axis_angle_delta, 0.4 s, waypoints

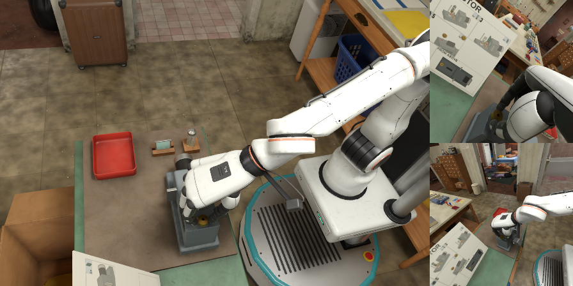R 619 141 178, 6 0 -100, 100 -5 6, 9, tips 22 44 177, 22 87 179, 9 62 104, -14 57 93, -30 55 84. Base. Camera 760 455 893, -25 -57 -78, -96 26 11

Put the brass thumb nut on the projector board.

position: 0.1 0.0 0.2; rotation: 0.03 -0.02 1.00 19.9; gripper: 0.0; thumb: 0.0 1.3 -0.3; index: 0.2 -1.4 -0.4; middle: 0.0 -0.1 -0.8; ring: 0.0 0.0 -0.7; little: 0.1 0.1 -0.6
base: 0.0 0.0 0.0
